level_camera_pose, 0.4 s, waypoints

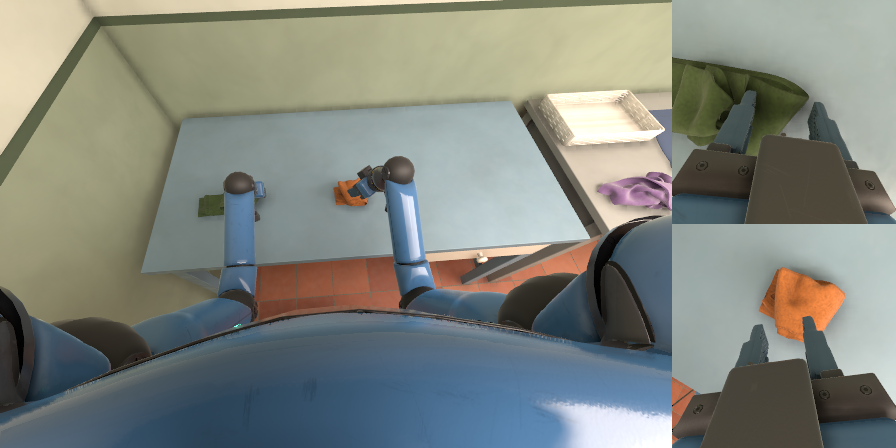R 69 668 460, -35 85 38, 73 0 68, 40. L -293 747 490, -15 87 46, 98 9 16, 60. Base. Camera 1581, 0 90 44, 100 0 0
R517667365465585538573500568040 L427687373485587546598509516060 B500500500

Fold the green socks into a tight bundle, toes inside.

L425690373482587546598511516038
